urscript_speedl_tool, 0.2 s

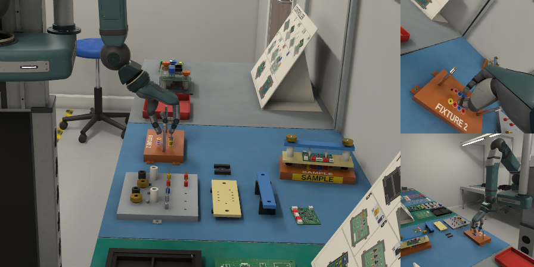R -66 626 1642, 7 100 0, 100 -7 -1, 8, tips 15 30 124, 15 62 125, 6 43 74. Base. Camera 679, 1 36 93, 100 -4 0

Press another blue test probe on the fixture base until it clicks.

speedl(in_tool([0.000, 0.002, -0.045, 0.00, 0.00, 0.00]), a=5)
rq_move(230)
set_thumb([0.000, 0.000, 0.000])
set_index([0.000, 0.006, 0.001])
set_middle([0.000, 0.000, 0.000])
set_base([0.000, 0.000, 0.00])
